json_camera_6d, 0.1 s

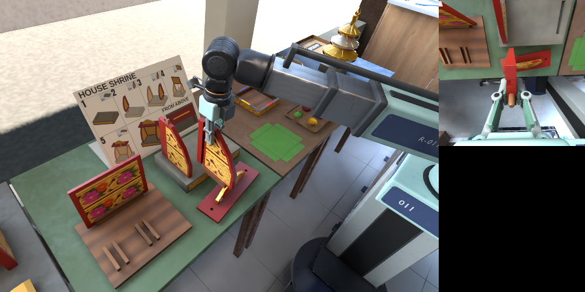R -16 -25 722, -9 70 71, 71 -46 54, 13. Base. Camera 772, 9 -70 -71
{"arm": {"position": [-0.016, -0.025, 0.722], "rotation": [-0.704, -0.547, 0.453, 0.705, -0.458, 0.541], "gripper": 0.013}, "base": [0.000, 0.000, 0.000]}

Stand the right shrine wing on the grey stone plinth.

{"arm": {"position": [-0.001, -0.066, 0.774], "rotation": [-0.703, -0.548, 0.453, 0.706, -0.462, 0.538], "gripper": 0.000}, "base": [0.000, 0.000, 0.000]}
